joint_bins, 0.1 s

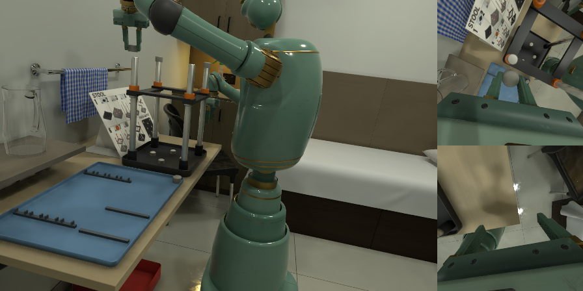R joints 7 45 1 131 160 163 137, 331 -347 898, 0 0 -100, 0 -100 0, 110. L joints 119 32 -84 76 -110 122 -69, 535 154 1227, 6 -25 -97, -97 -22 0, 31. Torso joints 330. Base. Camera 24 1171 1231, 15 -94 -29, -98 -19 11

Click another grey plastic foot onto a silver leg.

128 128 128 128 128 128 128 255 128 127 128 127 128 128 128 0 128 128 128 128
